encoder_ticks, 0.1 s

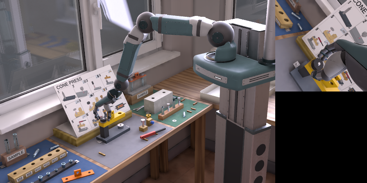R joints 52 78 83 -18 1, 443 -472 130, 1 0 -100, 60 -80 0, 44, tips 15 17 124, 24 77 125, 6 76 125. Torso joints 882. Base. Camera 1152 1265 1070, -43 -81 -39, -87 49 -5
2644,2931,2991,1848,2056,44,15,17,124,24,77,125,6,76,125,882,0,0,2048

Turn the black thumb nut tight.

2638,2931,2990,1846,1966,44,15,17,124,23,77,125,6,76,125,882,0,0,2048
